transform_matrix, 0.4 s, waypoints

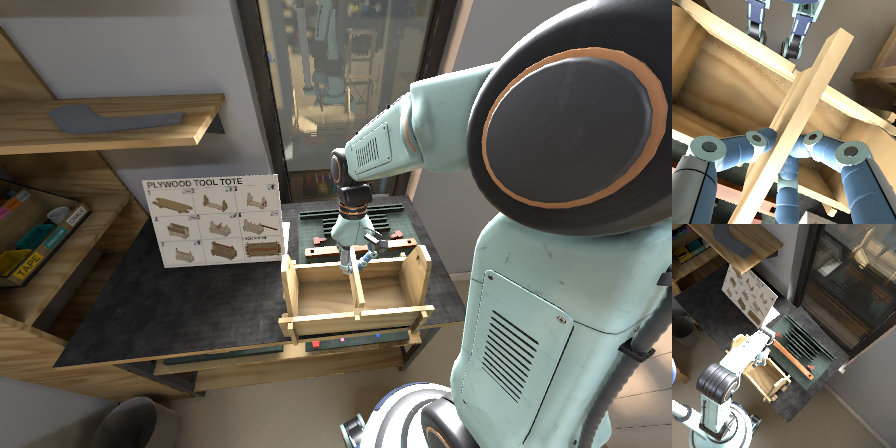R 333 24 210, -26 7 -96, 28 96 -1, 6, tips 0 -15 145, 6 7 142, -5 7 142. Base. Camera 45 180 696, 65 -25 -72, -37 -93 0
matrix: -0.926 0.278 -0.255 0.333 0.269 0.961 0.069 0.024 0.264 -0.005 -0.964 0.210; gripper: 0.006; thumb: 0.000 -0.015 0.145; index: 0.006 0.007 0.142; middle: -0.005 0.007 0.142
base: 0.000 0.000 0.000

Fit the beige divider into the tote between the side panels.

matrix: -0.922 0.295 -0.252 0.333 0.290 0.955 0.054 0.022 0.257 -0.023 -0.966 0.162; gripper: 0.014; thumb: 0.000 0.010 0.130; index: -0.015 -0.009 0.124; middle: 0.015 -0.009 0.124
